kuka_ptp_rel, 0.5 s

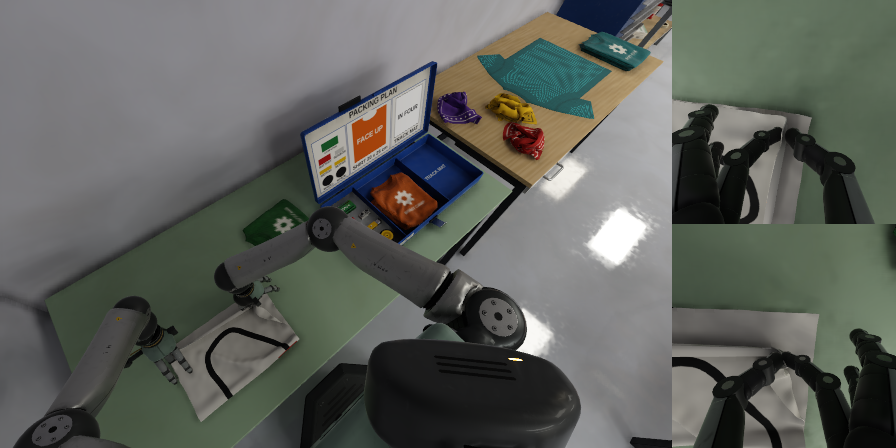R joints 92 -9 -125 65 -60 12 -106, 561 48 40, 5 -5 -100, 7 -100 5, 0, tips 0 -9 145, 23 78 145, 0 3 148, -23 77 145. L joints 94 32 -128 73 -65 10 -48, 587 337 43, -6 14 -99, 100 0 -6, 0, tips 0 10 146, 23 -78 145, 0 -7 148, -23 -77 145. Torso joints 775. Base. Camera 163 70 1053, 38 -36 -85, -66 -75 3

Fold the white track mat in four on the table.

R: PTP_REL {A1 -2.63, A2 -1.39, A3 0.50, A4 -6.24, A5 -1.36, A6 0.20, A7 -3.67}
L: PTP_REL {A1 -2.97, A2 -2.46, A3 1.70, A4 -6.98, A5 -0.66, A6 1.30, A7 -3.19}
